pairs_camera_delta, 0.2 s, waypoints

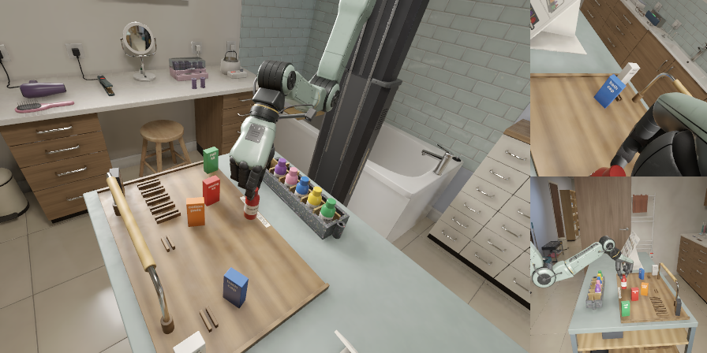R -29 31 634, -13 78 61, -35 54 -77, 7, tips 19 37 149, 21 74 150, 8 53 77, -14 50 68. Base. Camera 527, 12 -79 -61

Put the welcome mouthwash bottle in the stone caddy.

position x=+37 y=-124 z=+47 rotation rx=+0.2 ry=-3.7 rz=-2.9 grip=-7 thumb thumb_x=+1 thumb_y=+10 thumb_z=-3 index index_x=+2 index_y=-9 index_z=-3 middle middle_x=+0 middle_y=+1 middle_z=-1 ring ring_x=+0 ring_y=+0 ring_z=+0 | base forward=+0 left=+0 turn_left=+0.0
